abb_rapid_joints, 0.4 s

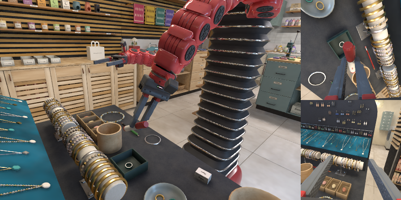R joints 44 1 -9 27 59 -23 113, 655 -275 252, 96 29 -7, 29 -96 -1, 80. L joints 31 34 -19 -10 28 -13 -125, 763 167 150, 35 -22 -91, 85 -33 41, 16. Torso joints 748. Camera 1012 511 385, -61 -71 -36, -77 64 4
T_ROB_R: MoveAbsJ [44.1,1.1,-8.7,26.7,59.2,-23.0,112.8], vmax, fine, tool0;
T_ROB_R: g_MoveTo 80.0;
T_ROB_L: MoveAbsJ [31.0,33.8,-18.5,-10.3,28.1,-12.8,-124.8], vmax, fine, tool0;
T_ROB_L: g_MoveTo 15.7;
Set_torso [747.7];

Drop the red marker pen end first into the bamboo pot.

T_ROB_L: MoveAbsJ [21.1,34.1,-17.4,-10.0,11.4,-11.9,-124.1], vmax, fine, tool0;
T_ROB_L: g_MoveTo 0.2;
